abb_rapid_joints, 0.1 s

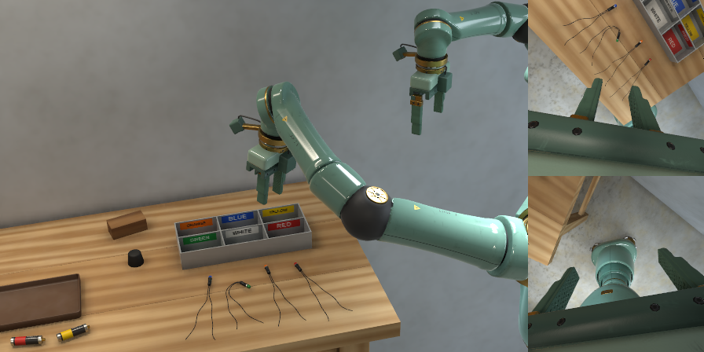R joints 137 29 -97 97 -99 120 -153, 450 -114 306, 0 0 -100, 0 -100 0, 110. L joints 122 37 -91 67 140 -124 67, 616 285 281, 16 -1 -99, -12 -99 -1, 38. Torso joints 268. Camera -180 1433 1174, 49 -70 -52, -83 -55 -5
T_ROB_R: MoveAbsJ [136.7,28.9,-96.8,96.5,-98.6,120.3,-153.2], vmax, fine, tool0;
T_ROB_R: g_MoveTo 110.0;
T_ROB_L: MoveAbsJ [122.2,36.7,-91.0,66.6,140.1,-123.8,66.7], vmax, fine, tool0;
T_ROB_L: g_MoveTo 37.9;
Set_torso [267.5];

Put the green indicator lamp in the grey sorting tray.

T_ROB_L: MoveAbsJ [118.1,30.4,-86.8,54.0,130.2,-118.8,54.5], vmax, fine, tool0;
